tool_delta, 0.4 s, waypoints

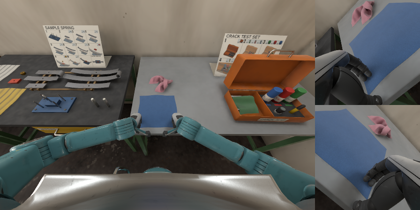R 99 562 252, 0 100 -4, -1 4 100, 46, tips 15 17 124, 21 78 126, 4 77 126. L -107 562 251, 0 100 -4, 0 -4 -100, 45, tips 15 -17 124, 21 -77 125, 5 -77 125. Base. Head 0 54. Camera 1398, 0 81 58, 100 0 0

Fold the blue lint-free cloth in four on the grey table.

R500475503501500500500t500499500i500499499m500500500 L500525503499500500499t500500500i501500500m500500500 B500500500
